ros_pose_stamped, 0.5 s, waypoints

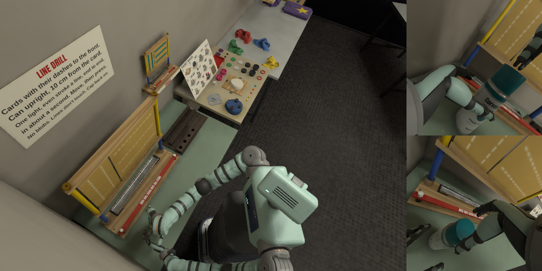R 539 -27 233, 0 0 -100, 50 -86 0, 80, tips 13 -7 104, 20 85 106, 5 85 105. L 533 23 129, 7 -99 -10, -100 -7 0, 81, tips 12 10 103, 20 -89 104, 6 -89 106. Base. Camera 409 261 1481, -11 -54 -84, -99 4 10
right_pose: {position: {x: 0.5395, y: -0.0273, z: 0.2326}, orientation: {x: 0.966, y: 0.260, z: 0.000, w: 0.001}}
right_gripper: {position: 0.0796}
right_thumb: {thumb_x: 0.0129, thumb_y: -0.0069, thumb_z: 0.1044}
right_index: {index_x: 0.0204, index_y: 0.0852, index_z: 0.1057}
right_middle: {middle_x: 0.0050, middle_y: 0.0854, middle_z: 0.1051}
left_pose: {position: {x: 0.5328, y: 0.0234, z: 0.1286}, orientation: {x: 0.543, y: -0.503, z: 0.492, w: 0.458}}
left_gripper: {position: 0.0806}
left_thumb: {thumb_x: 0.0125, thumb_y: 0.0101, thumb_z: 0.1033}
left_index: {index_x: 0.0198, index_y: -0.0888, index_z: 0.1044}
left_middle: {middle_x: 0.0057, middle_y: -0.0894, middle_z: 0.1056}
base: {forward: 0.0000, left: 0.0000, turn_left: 0.000}

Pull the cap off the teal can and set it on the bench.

right_pose: {position: {x: 0.5392, y: -0.0271, z: 0.2325}, orientation: {x: 0.966, y: 0.260, z: 0.000, w: 0.001}}
right_gripper: {position: 0.0797}
right_thumb: {thumb_x: 0.0131, thumb_y: -0.0071, thumb_z: 0.1045}
right_index: {index_x: 0.0203, index_y: 0.0843, index_z: 0.1058}
right_middle: {middle_x: 0.0050, middle_y: 0.0856, middle_z: 0.1050}
left_pose: {position: {x: 0.5330, y: 0.0190, z: 0.1271}, orientation: {x: 0.545, y: -0.504, z: 0.491, w: 0.456}}
left_thumb: {thumb_x: 0.0125, thumb_y: 0.0103, thumb_z: 0.1037}
left_index: {index_x: 0.0198, index_y: -0.0891, index_z: 0.1043}
left_middle: {middle_x: 0.0056, middle_y: -0.0896, middle_z: 0.1055}
base: {forward: 0.0000, left: -0.0001, turn_left: 0.000}
